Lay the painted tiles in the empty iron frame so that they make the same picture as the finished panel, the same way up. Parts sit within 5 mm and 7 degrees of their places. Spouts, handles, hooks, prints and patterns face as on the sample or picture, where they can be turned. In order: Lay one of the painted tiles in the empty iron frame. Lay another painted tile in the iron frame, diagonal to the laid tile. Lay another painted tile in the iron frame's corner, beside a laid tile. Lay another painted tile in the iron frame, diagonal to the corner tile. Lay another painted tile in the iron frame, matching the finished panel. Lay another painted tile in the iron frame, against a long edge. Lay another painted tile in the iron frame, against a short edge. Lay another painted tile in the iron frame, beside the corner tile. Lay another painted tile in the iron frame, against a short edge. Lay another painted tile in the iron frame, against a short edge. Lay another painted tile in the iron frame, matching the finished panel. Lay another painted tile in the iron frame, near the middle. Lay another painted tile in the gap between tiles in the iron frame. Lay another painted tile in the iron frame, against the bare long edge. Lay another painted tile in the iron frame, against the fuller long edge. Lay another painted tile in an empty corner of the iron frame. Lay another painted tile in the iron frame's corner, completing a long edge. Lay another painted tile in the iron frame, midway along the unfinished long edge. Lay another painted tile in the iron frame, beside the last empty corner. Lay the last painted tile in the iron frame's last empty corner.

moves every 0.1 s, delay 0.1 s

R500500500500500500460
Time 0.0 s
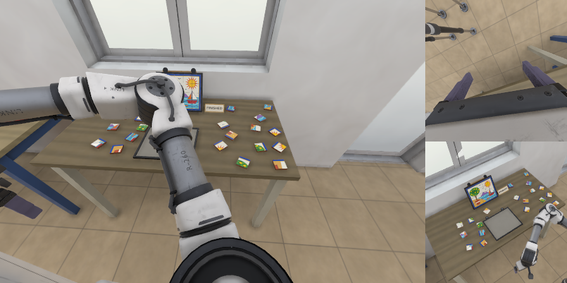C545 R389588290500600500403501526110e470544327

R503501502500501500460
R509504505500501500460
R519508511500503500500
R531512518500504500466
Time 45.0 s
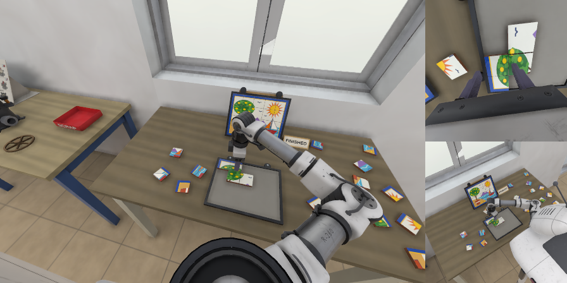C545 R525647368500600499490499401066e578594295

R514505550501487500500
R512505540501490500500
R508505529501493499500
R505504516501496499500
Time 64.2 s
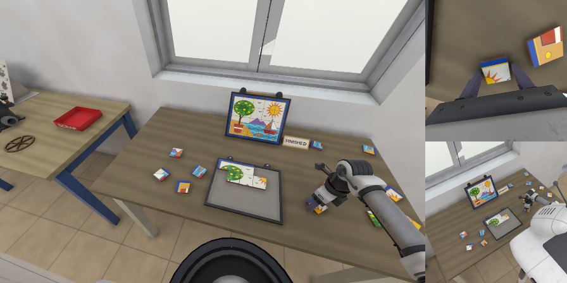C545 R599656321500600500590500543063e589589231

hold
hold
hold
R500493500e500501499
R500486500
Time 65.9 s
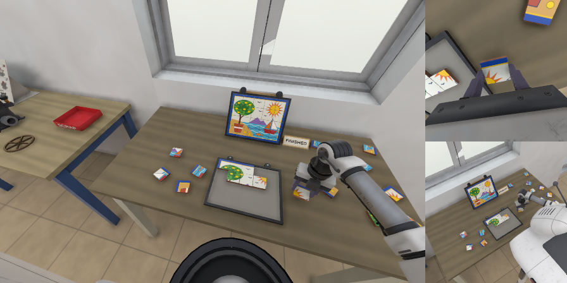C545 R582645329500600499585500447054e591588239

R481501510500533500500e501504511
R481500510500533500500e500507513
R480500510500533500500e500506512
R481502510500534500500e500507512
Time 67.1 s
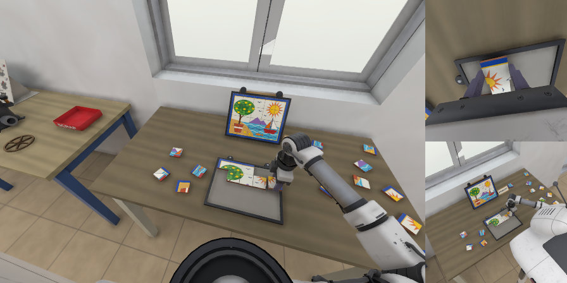C545 R561649340499600500476500403054e590596255

hold
hold
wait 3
R500501500
R500502500
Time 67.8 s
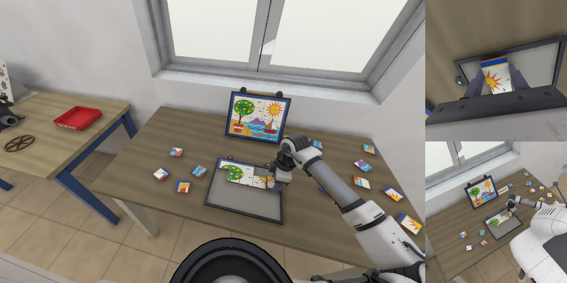C545 R561650340500600500474500403054e590596255

R500504500
R500504500
R499504501
R498503501
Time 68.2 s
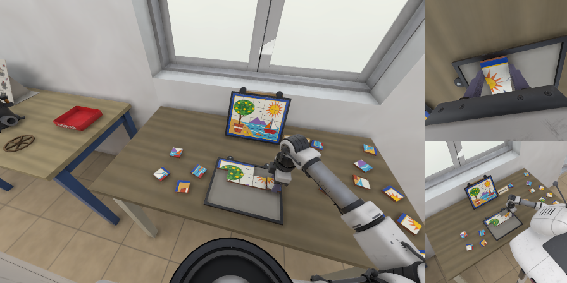C545 R561651341500600500474500403054e589597255

R497504501
R499504500
R500504500
R500503500500500500512
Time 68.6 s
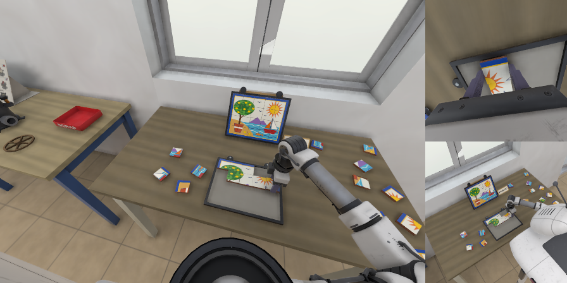C545 R560653341500600500474500403054e589598255

R500502500
hold
hold
hold
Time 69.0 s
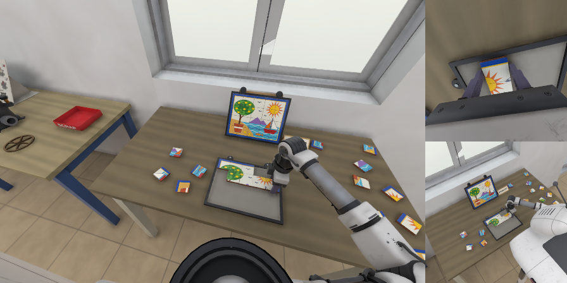C545 R560654341500600500474500403066e589598255

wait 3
R500494500
R501487499
R506482497
R513482495500499500500
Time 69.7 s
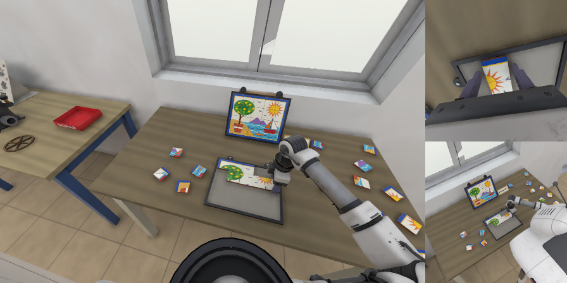C545 R561651341500600500474500403066e590597255

R526485491500498500500e502493484
R538490486500497500500e501495478
R547495482500497500500e500496474
R549498481500496500500
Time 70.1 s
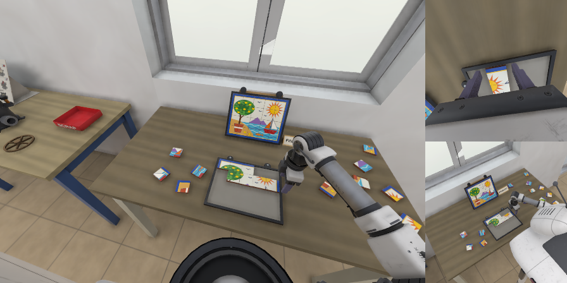C545 R571645337500600500477500403066e590594249

R550500481500496500500
R551500482500496500500
R551500482500497500500
R550500481500497499500
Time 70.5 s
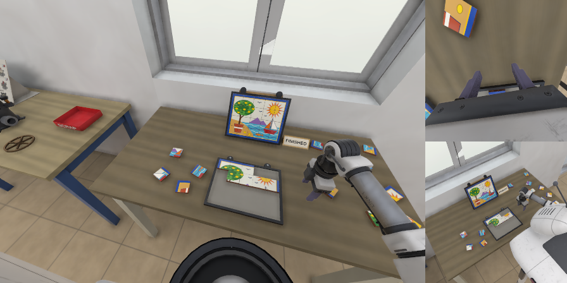C545 R594645328499600500483500401066e590591238

R550500481500496499500
R551500481500496499500
R551501482500496500500
R550502482500496500500e500499499
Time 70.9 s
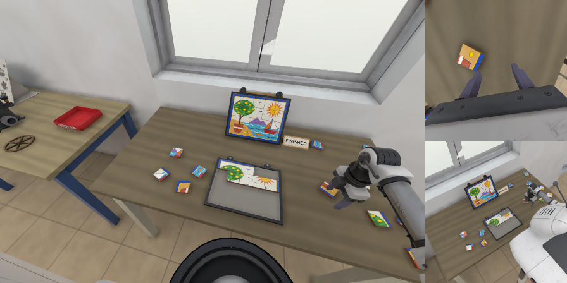C545 R612645322499600500488500401066e590590234

R550504482500496499500e500500501
R550506481500497499500
R548508482499497499500
R544509484499497499500
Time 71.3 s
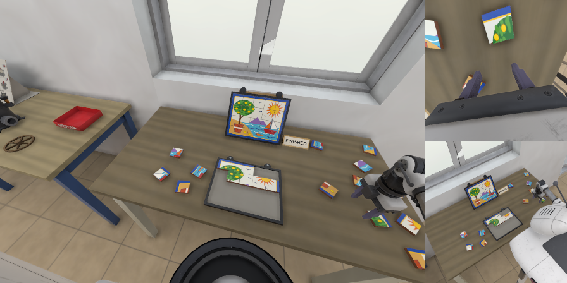C545 R633647314499600500493500400066e590589235

R535508488500497499500
R525507491
R513506495500499500500
R506504498
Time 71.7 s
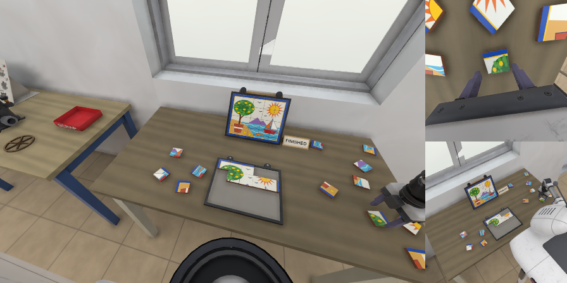C545 R648650308499600500497500400066e591589239

hold
hold
hold
hold
hold
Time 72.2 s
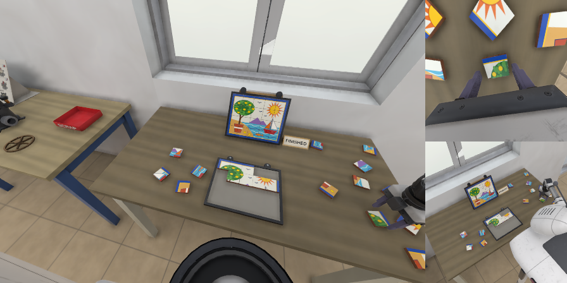C545 R650651308499600500497500400066e591589240

R500504500
R500508499500501500500
R499510499500502500500
R500508500
R500507500
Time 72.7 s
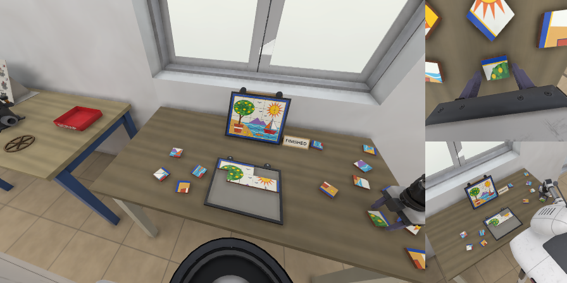C545 R650654307499600500495500400066e590590240

R500505500
hold
hold
R499500500500500500479
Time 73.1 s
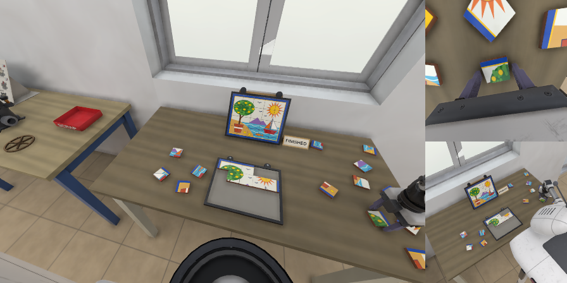C545 R650655307499600500495500400066e590591240

hold
R500500500
hold
hold
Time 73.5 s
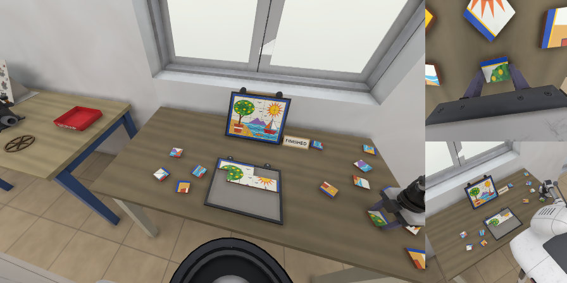C545 R650655307499600500495500400054e590591240

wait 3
R500492500
R499483500
R494476502500496500500
R485475505500491500500
